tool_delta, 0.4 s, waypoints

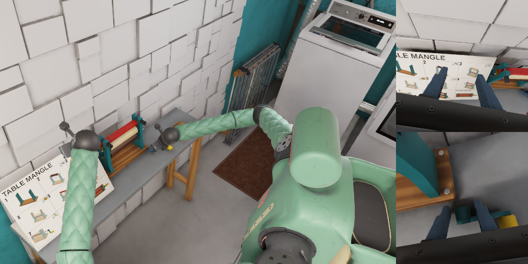R -108 1291 1260, -47 82 33, 58 0 82, 44. L -389 916 854, -50 70 51, 72 0 70, 53. Base. Camera 2090, 8 67 74, 99 -11 0

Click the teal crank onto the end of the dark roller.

R500500500501501500457 L500500500 B500500500
